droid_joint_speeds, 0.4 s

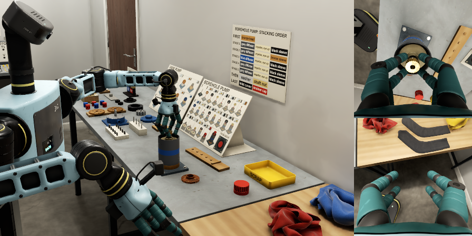R joints 83 96 -75 127 -93 57 -76, 476 -329 240, 60 22 -77, 34 -94 0, 56, tips 19 -36 131, 19 36 131, -19 36 131, -19 -36 131. L joints 55 88 -52 99 -91 93 59, 413 482 161, 0 0 -100, 66 75 0, 19, tips 19 18 131, 19 -18 131, -19 -18 131, -19 18 131. Torso joints 699. Base. Camera 549 -1050 708, -6 95 -30, 100 7 0

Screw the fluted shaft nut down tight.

[0.00, 0.00, 0.00, 0.00, 0.00, 0.00, 0.00, 0.49, 0.000, 0.000, 0.000, 0.000, 0.000, 0.000, 0.000, 0.000, 0.000, 0.000, 0.000, 0.000, -0.05, 0.00, 0.05, 0.01, -0.01, 0.00, 2.04, 0.82, 0.000, 0.000, 0.000, 0.000, 0.000, 0.000, 0.000, 0.000, 0.000, 0.000, 0.000, 0.000, 0.000, 0.000, 0.000, 0.000]
